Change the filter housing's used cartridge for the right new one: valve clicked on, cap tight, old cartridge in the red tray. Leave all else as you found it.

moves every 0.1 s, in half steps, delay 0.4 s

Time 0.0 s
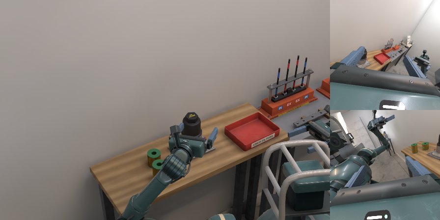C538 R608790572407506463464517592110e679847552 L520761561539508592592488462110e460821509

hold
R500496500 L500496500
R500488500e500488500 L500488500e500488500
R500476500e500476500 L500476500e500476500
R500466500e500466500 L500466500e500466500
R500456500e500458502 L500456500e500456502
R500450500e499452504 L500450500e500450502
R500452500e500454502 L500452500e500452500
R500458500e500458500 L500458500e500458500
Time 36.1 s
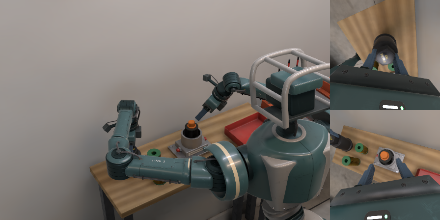C538 R524805633451584523548504587061e620788631 L455827600500600500502500600046e455767525

L500502500
hold
hold
R487518506500500500486 L500502500500500500524
R474534512
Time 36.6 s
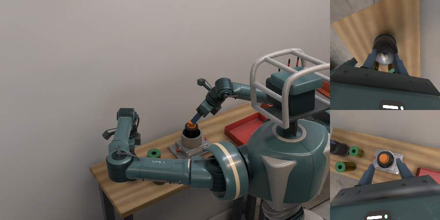C538 R521808634456585529554500584061e615788630 L455833599500600500502500600046e455769525

R469538513
R476532512
R482526509
R488520508 L500496500500500500510
R493514505 L500470500
R496506501500500500460 L500442500
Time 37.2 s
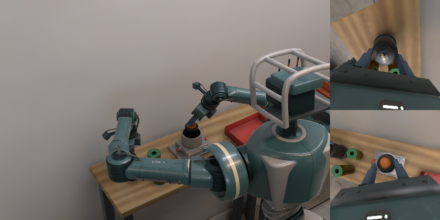C538 R516814636456585529554500584047e613790629 L455834599500600499502501600070e455769525

R500500500500500500460 L502424498
R500498500500500500460 L500422498
R500500500500500500462 L500432500
R500500500 L500446500
L500468500
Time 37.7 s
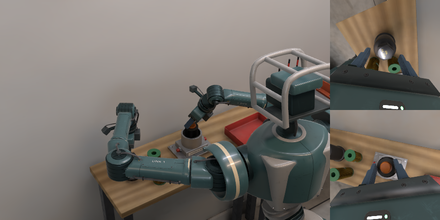C538 R514818637456585529554500584042e611791628 L455825599500600500502500600080e455767525

hold
hold
hold
hold
R500492500
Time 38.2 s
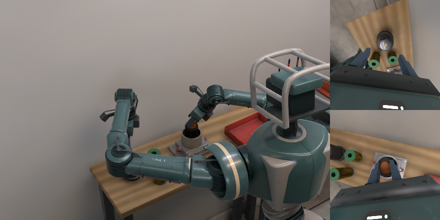C538 R514818637456585529554500584026e611791628 L455811599500600500502500600080e455763525

R500484500 L504502503502504500500
R500474500 L528502513508518501500
R500462502 L554502526514534502500
R504440503501502504500 L571500533517544505500
R513430508501504504500 L577502536519550507500
R543462524498510498500 L576506540517550509500
R570480543498516498500 L576506542517550509500e506500525
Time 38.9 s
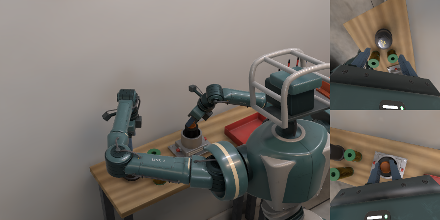C538 R514817637458586528554500584026e610790628 L458812601500600503511497599080e455763525

R590490555498520498500 L578502540518550511500e506498525
R596494556498522498500 L579502538518550513500e507496528
R594494555498524498500 L579504538518548515500e510504536
R592496555498524498500e568506506 L577504538517548517500e511504539
R594494555498522498500 L577504538517548519500
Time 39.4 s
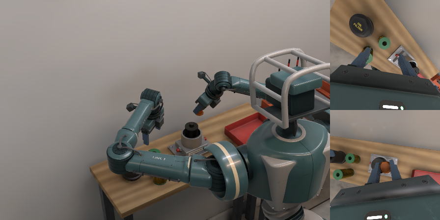C538 R525805644459586532562500579026e616785631 L479813612497598520555484582080e456764529

R596496556500522498500 L576502540517546521500
R594494555500524498500 L576502540517546521500
R594494555500524498500 L575502538516544523500
R592494555500522500500 L564502530515536521500
R594494555502522500500 L549502523511526516500
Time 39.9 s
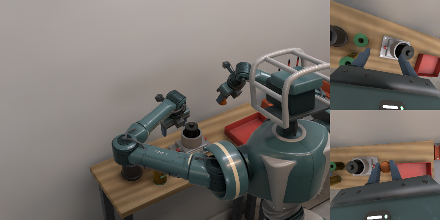C538 R550804659468587538577500564026e635786634 L500814622495593538587486546080e459764539

R596494556502522500500 L526500513506516509500
R594492555502522500500 L511500506
R592494555502522500500 L502500502500502500500
R588494552502522500500
R574496544502518500500 L500500500
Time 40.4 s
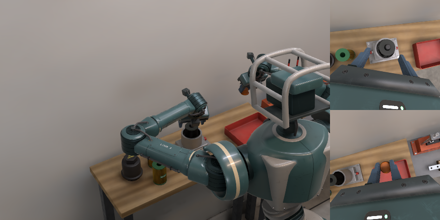C538 R576802675477586545589500546026e654785632 L517814630493586551599499514080e465765551

R552496529502514500500
R528498515
hold
hold
hold
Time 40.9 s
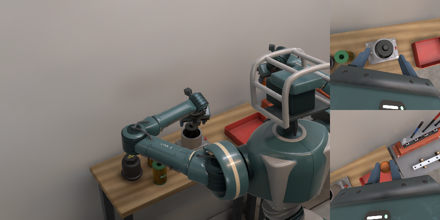C538 R598801688485585550596500529026e667782628 L517814631494586551599500512080e466765552

hold
L498522514e506502509
L497544526
L496552532
L495548530
L496536522
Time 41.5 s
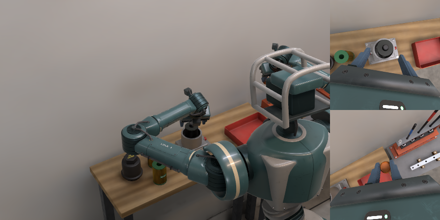C538 R600800689486585550596500527026e669782627 L517815631494586551599500512080e466765552

L497526516
L500514510
L501506504
hold
hold
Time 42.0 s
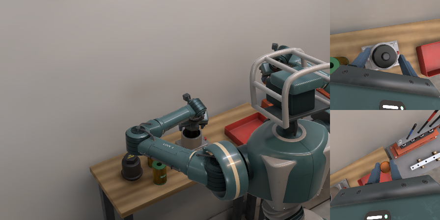C538 R600800689486585550596500527026e669782627 L516827638494586551599500512080e468770556

L498500500500500500470
hold
hold
hold
hold
hold
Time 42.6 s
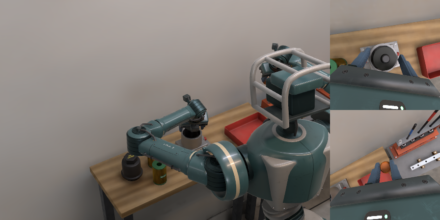C538 R600800689486585550596500527026e669782627 L516828639494586551599500512078e469771557

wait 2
L500488500
L500476500
R500498500 L500460500
L500448500
L500428498
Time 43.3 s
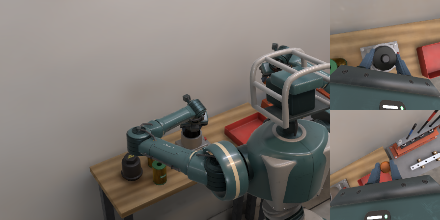C538 R600800689486585550596500527026e669782627 L516828639494586551599500512055e469771557

L500402498e497450495
L501388496e499444496
L507392497e508446503
L528412505500506502500
L557434512500512500500
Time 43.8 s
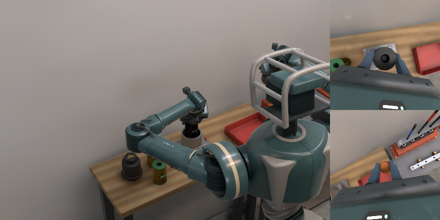C538 R600800690486585550596500527026e669782627 L516817639494586551599499512055e469767557

L584472519498516500500
L601496526498520500500
L609504529498522502500
L609504529500522500500
L607504529500522500500
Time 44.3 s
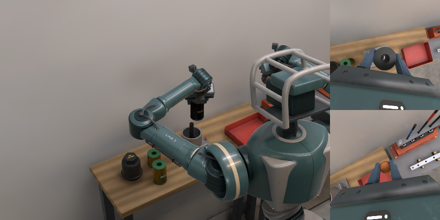C538 R600800689486585550596500527026e669782627 L524793641497586551600500507055e472755560

L607508529500522500500
L605520527502520498500
L599538526502520498500
L581562523502518500500e560528531
L564582517502512500500e547538523
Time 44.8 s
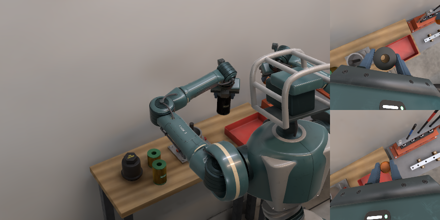C538 R600800689486585550596500527026e669782627 L553794649507587550599500486055e489754575

Re500498500 L541594511502508498500e530550513
Re500498500 L521596506500506498500e517554507
L508582503e509540504
L502560500
L500532500
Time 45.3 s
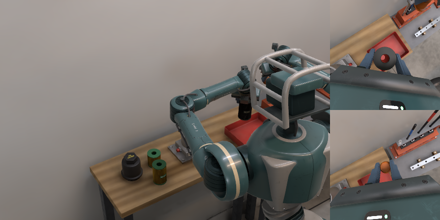C538 R600800689486585550596500527026e669782627 L576809655514586549596500471055e506760585

L498512500
L498502500
hold
hold
L500518500
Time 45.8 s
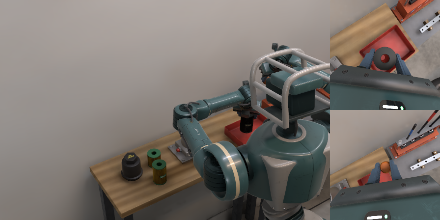C538 R600800689486585550596500527026e669782627 L578826656516586549595500470055e509770586

L500536500
L500542500
L500534500
L500526498
L500518500
L500510500
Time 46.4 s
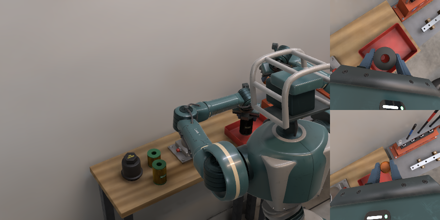C538 R600800689486585550596500527026e669782627 L578830656516586549595500470055e509772586

L500506500
hold
hold
hold
L500504500500500500525
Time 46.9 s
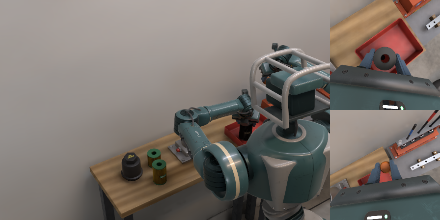C538 R600800689486585550596500527026e669782627 L578837656516586549595500470055e509776585

hold
hold
hold
hold
hold
L497484493
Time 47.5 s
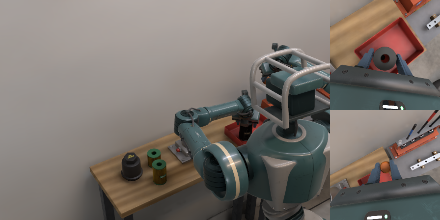C538 R600800689486585550596500527026e669782627 L578837656516586549595500470065e510776585

L493456481
L478440464500496500500
L454446449498488500500
L432464439496482499500
L416484434496478501500
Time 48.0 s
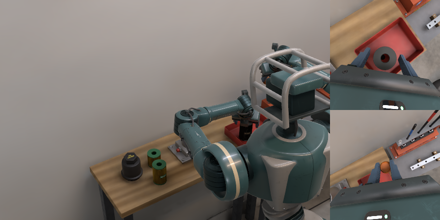C538 R600800689486585550596500527026e669782627 L577836655516586549595500470080e509776585

L410496435494476501500
L408502435494476499500e426488450
L408502435496474499500
L406502433496474501500
L408500435496474501500
